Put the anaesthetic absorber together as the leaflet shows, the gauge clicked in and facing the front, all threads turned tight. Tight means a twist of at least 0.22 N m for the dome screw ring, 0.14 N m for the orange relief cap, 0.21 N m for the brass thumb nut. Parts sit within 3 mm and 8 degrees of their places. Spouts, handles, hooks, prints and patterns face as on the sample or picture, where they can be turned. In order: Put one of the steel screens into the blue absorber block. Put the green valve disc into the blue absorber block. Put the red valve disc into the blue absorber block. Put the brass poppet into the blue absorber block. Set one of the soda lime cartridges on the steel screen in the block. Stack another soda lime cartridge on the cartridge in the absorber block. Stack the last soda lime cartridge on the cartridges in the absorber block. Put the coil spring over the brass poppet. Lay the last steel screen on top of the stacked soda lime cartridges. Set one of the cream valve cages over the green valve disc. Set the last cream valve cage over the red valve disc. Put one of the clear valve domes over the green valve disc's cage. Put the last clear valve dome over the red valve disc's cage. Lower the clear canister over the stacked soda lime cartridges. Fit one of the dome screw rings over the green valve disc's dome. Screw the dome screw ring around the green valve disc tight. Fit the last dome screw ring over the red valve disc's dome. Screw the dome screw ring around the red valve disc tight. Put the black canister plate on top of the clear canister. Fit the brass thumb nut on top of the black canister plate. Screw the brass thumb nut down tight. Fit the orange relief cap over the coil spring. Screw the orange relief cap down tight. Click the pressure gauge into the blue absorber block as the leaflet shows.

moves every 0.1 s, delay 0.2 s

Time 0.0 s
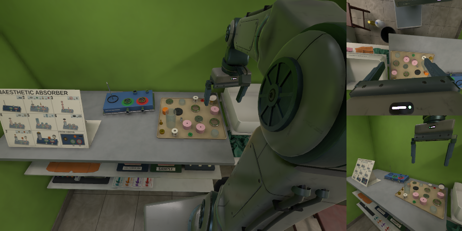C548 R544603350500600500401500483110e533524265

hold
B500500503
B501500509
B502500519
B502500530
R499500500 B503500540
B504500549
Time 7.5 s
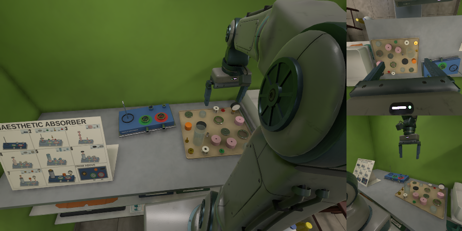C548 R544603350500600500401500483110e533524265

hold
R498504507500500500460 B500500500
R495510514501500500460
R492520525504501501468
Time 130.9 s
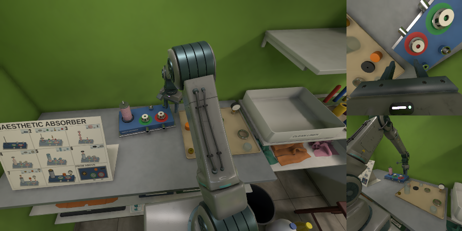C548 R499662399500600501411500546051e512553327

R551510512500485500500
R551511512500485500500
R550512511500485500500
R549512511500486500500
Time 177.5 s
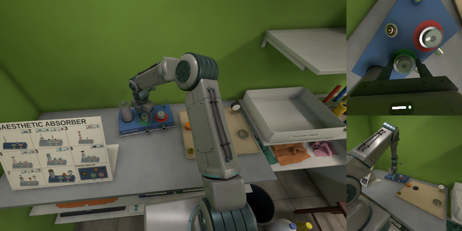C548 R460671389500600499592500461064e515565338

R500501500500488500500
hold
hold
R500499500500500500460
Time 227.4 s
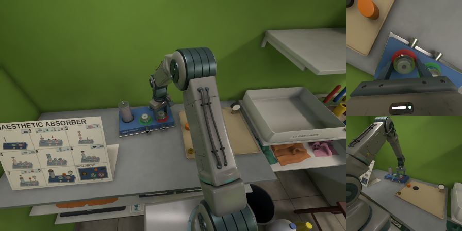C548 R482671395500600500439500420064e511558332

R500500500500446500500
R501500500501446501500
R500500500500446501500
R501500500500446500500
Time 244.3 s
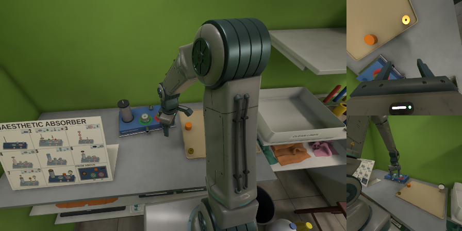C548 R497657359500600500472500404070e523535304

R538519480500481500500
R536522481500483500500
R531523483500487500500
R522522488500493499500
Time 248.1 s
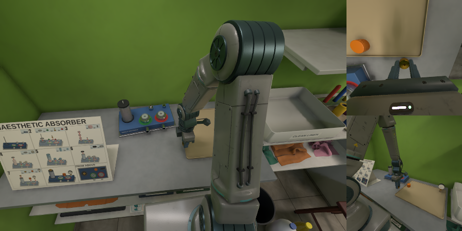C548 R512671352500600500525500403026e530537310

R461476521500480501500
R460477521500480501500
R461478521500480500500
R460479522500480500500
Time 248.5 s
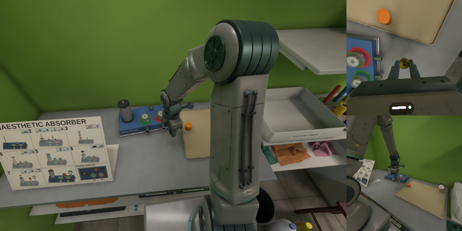C548 R496661360500600500551500414026e528537309

R460479522500480500500
R460479522500480500500
R460479522500480501500
R460479522500481501500
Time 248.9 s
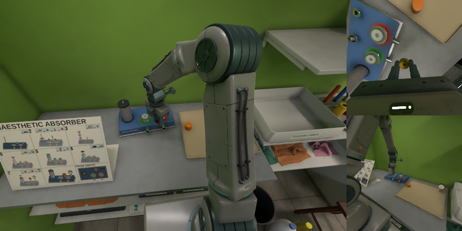C548 R479652368500600500573499432026e524540313

R460480522500481500500
R459481521501480500500
R459482522501480500500
R460482522500480501500
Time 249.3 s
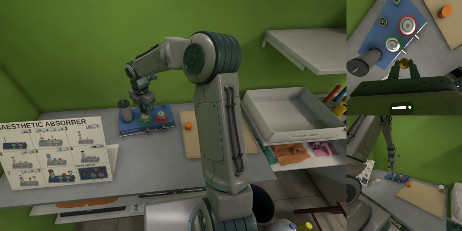C548 R463644377501600499589499454026e519545320

R459484523500481501500
R458486523500482500500
R462491521501486500500
R471500516
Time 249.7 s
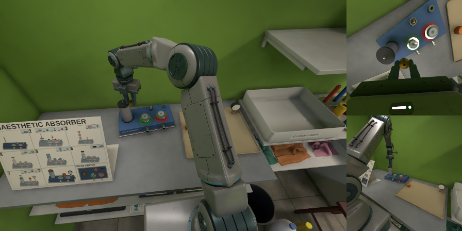C548 R446637386500600499598500481026e510554328

R482504510500498501500
hold
R498501502
R501500500501500500500
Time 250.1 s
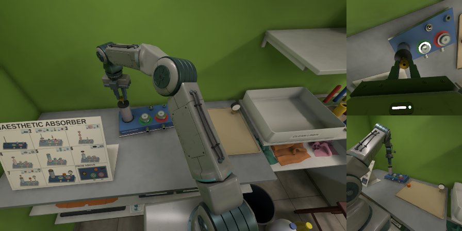C548 R435637391500600499600500490026e500565333

hold
hold
R500500500
R500502500499500499500
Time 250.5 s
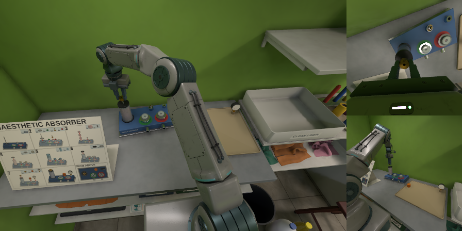C548 R435637392500600500600500490026e500565333

R500504501
R500505501
R500504500
R500503499
R500502500
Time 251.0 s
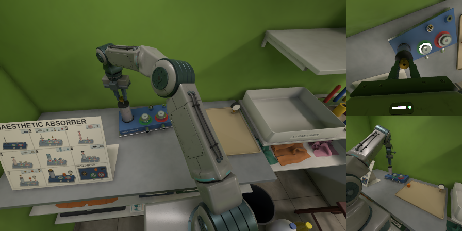C548 R435639392501600499600499490026e499567334

R500502500
R500503500
R500505500
R500505500
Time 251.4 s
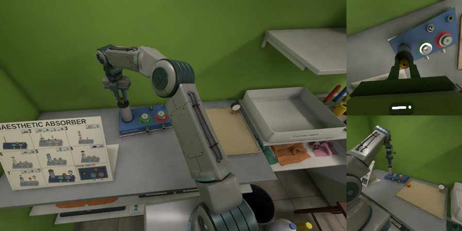C548 R435640392501600499600499491026e499567334

R501505500
R501504500
hold
R500500500
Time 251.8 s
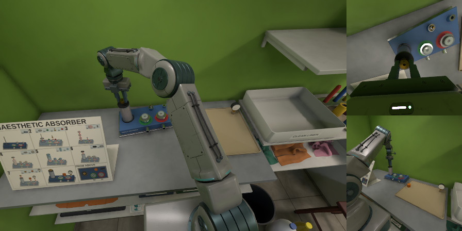C548 R435642392501600499600499491026e499568334

hold
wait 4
R500500500500515500500
R500500501500531500500
R501500501500544499500
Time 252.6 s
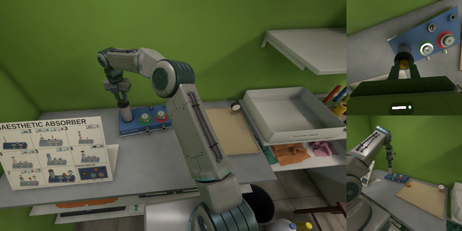C548 R435642392501600499600499491026e499568335

R501500501500550499500
R501500501500554499500
R501500501500554499500
R501500500500554499500
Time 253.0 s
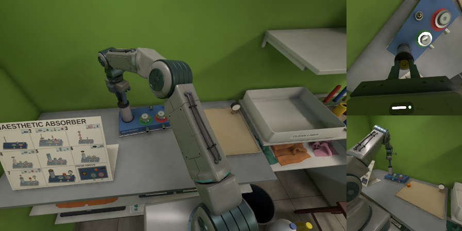C548 R435642392500600499580499440026e497566333

R501500500500555499500
R501500500500555499500
R501500500499554499500
R501500500499554499500
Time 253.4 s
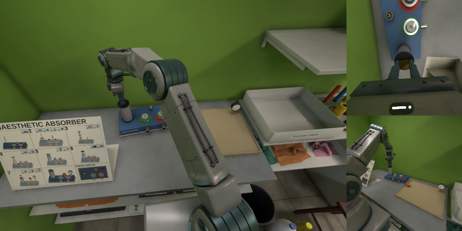C548 R435642392500600500516500401026e494564329

R501500500499555499500
R501500500500555499500
R501500500500555499500
R501500500500554499500
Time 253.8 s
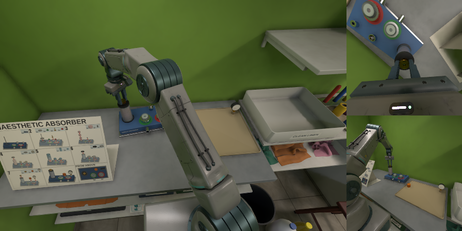C548 R435642392500600500443500418026e490564327

R501500500500554499500
R501501500499554499500
R501501499499555499500
R501501499500555499500
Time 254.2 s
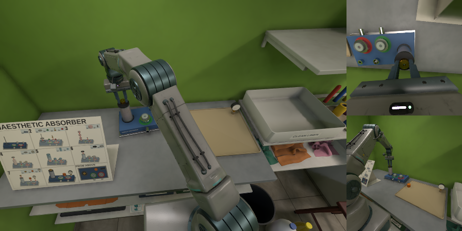C548 R435642392500600500402500481026e487563324

R501501499500555499500
R501501499499554499500
R501501499499554499500
R500501499499554499500
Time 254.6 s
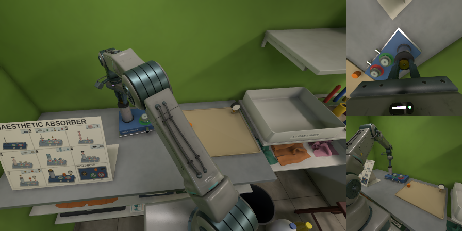C548 R435642392500600500416500555026e483563321

R500501499499555499500
R500501499499555499500
R500501499499553499500
R500501500499548499500
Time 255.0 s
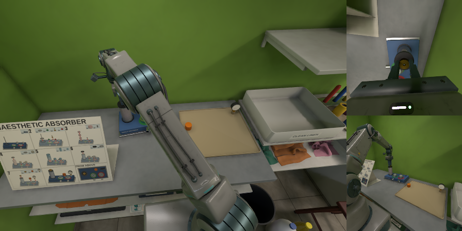C548 R435642392500600500478500598026e479564318

R500501500499540499500
R500501500499524500500
hold
hold
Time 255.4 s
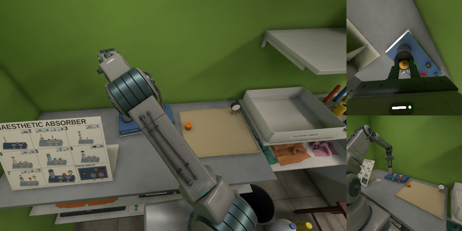C548 R435642392501600500544500590026e476566316

hold
R500501500500500500510
hold
hold
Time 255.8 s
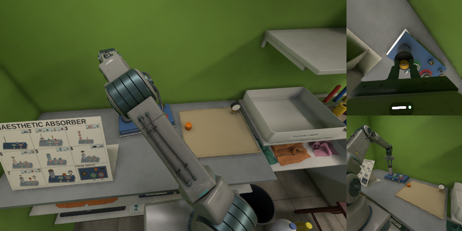C548 R435642392501600500551500586026e475566316

hold
R500500500500491500500
R500500500500476500500
R500499500500461500500
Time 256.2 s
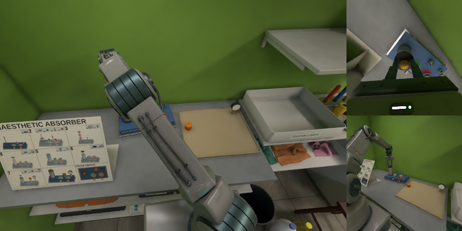C548 R435643392501600500551500586036e475566316

R501499500500451500500
R500499500500446501500
R500500500500444501500
R500500500500443500500
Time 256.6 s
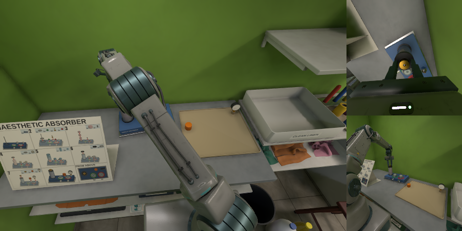C548 R435643392501600500506500600036e478565317

R501500500501443500500
R500500500501443500500
R500499500500444501500
R500500500500444500500
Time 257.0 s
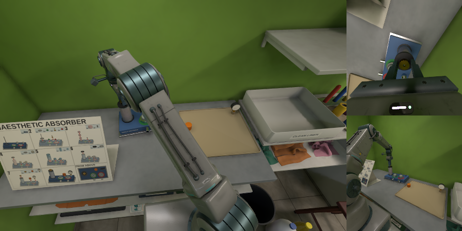C548 R435643392501600501432500574036e482564320

R500500500500444500500
R500500499500443500500
R501500500500443500500
R501500500500443500500
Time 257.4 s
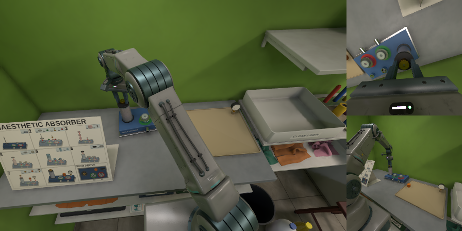C548 R435643392500600501400500503036e486563322

R500500500500443500500
R500500500500444500500
R500500500500444500500
R500500500500443500500
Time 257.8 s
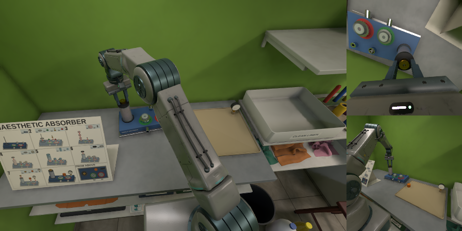C548 R435643392500600500428500430036e490563326

R500499500500443501500
R501500500500444501500
R501500500501444500500
R500500500501443500500
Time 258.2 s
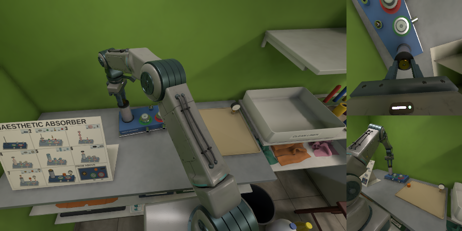C548 R435643392500600500500500400036e494564329

R500500500500443500500
R500500500500443500500
R501500500501444500500
R500499499501447500500
